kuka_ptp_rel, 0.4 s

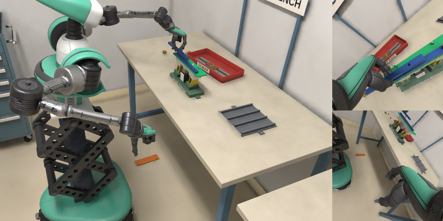R joints 82 148 -94 131 130 -55 -75, 187 -444 912, 0 -1 -100, 76 65 0, 66, tips 15 6 124, 24 87 126, 6 87 126, -10 40 66, -21 39 60. L joints 102 35 -82 92 63 -80 57, 608 97 1037, 0 0 -100, -100 0 0, 13, tips 15 -30 124, 24 -58 125, 7 -58 125, -10 -43 56, -22 -42 51. Torso joints 231. Base. Camera -110 -1314 1750, 34 74 -58, 91 -40 2

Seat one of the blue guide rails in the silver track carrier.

R: GRIP(66.0)
L: PTP_REL {A1 -0.17, A2 -0.03, A3 -0.06, A4 -0.01, A5 -0.16, A6 0.13, A7 0.06}
L: GRIP(0.0)
